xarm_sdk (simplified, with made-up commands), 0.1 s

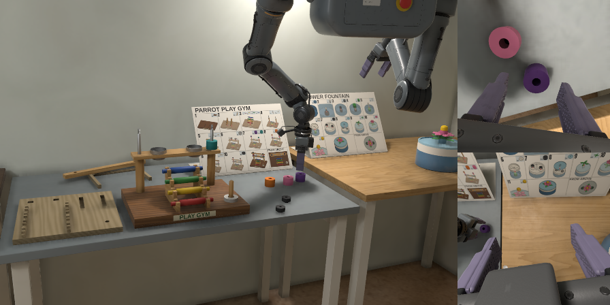R 408 -257 435, 47 17 -87, 34 -94 0, 94. L 387 25 69, 0 1 -100, 94 -34 -1, 64. Base. Camera -1279 653 615, 94 -19 -28, -19 -98 3
right.set_servo_cartesian([408.4, -257.4, 435.0, 179.7, -29.9, 20.1])
right.set_gripper_position(850)
left.set_servo_cartesian([387.1, 24.6, 68.9, -179.7, -0.3, 70.4])
left.set_gripper_position(582)
base.move(0.0, 0.0, 0.0)

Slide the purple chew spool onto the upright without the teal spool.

right.set_servo_cartesian([408.5, -256.7, 434.9, 179.8, -30.0, 20.1])
left.set_servo_cartesian([389.9, 18.6, 65.0, -180.0, -0.3, 70.5])
base.move(0.0, 0.1, 0.0)
